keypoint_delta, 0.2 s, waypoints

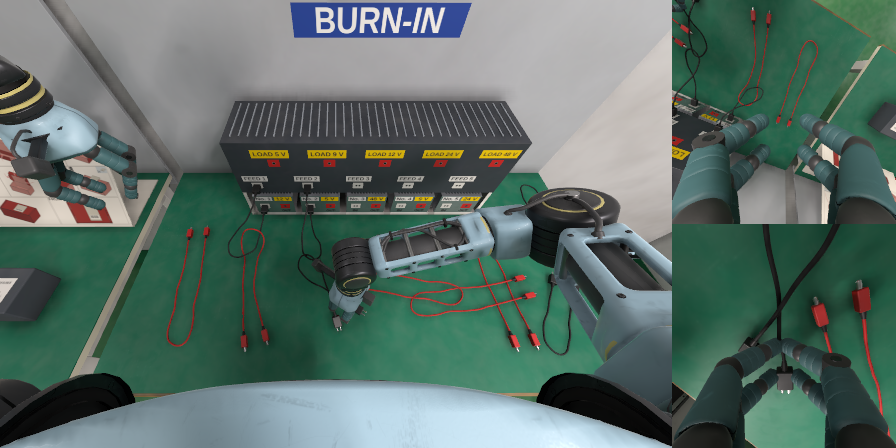R 29 605 176, 0 100 0, 55 0 83, 0, tips 19 -7 130, 19 4 130, -19 14 130, -19 -13 130. L -347 302 264, 0 100 0, -91 1 -42, 29, tips 19 23 131, 19 -23 131, -19 -23 131, -19 23 131. Base. Head 0 57. Camera 651, 0 84 55, 100 0 0

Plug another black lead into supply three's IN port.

R499494500501500500501500500t500541461i500452437m500450446r500551443 L500500500504500503496500499t500500500i500500500m500500500r500501500 B500500500
